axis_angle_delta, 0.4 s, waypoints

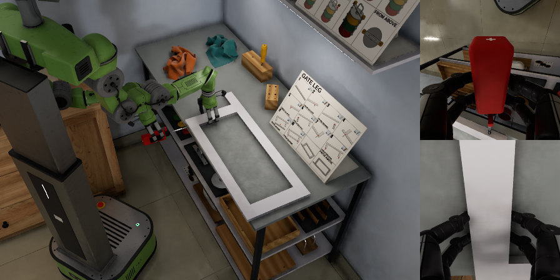R 569 -333 14, 2 -1 -100, -58 -82 0, 52, tips 20 -34 145, 18 34 145, -18 34 145, -18 -34 145. L 338 -187 13, -2 -40 -92, 55 76 -34, 34, tips 19 25 144, 18 -26 144, -18 -25 144, -18 26 145. Base. Camera -734 -1097 1463, 59 34 -73, 50 -87 -1

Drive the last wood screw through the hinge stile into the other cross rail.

right position: -1.1 0.7 -0.8; rotation: 0.39 0.80 0.45 1.3; gripper: 3.8; thumb: -0.1 4.9 -2.6; index: 0.0 -6.3 -4.3; middle: 0.0 -6.3 -4.3; ring: 0.0 6.3 -4.5
left position: 1.3 -1.1 0.8; rotation: -0.46 -0.85 0.26 2.2; gripper: 1.9; thumb: -0.1 -4.5 -2.9; index: 0.0 5.8 -4.5; middle: 0.0 5.7 -4.5; ring: 0.0 -5.9 -4.7
base: 0.0 0.0 0.0
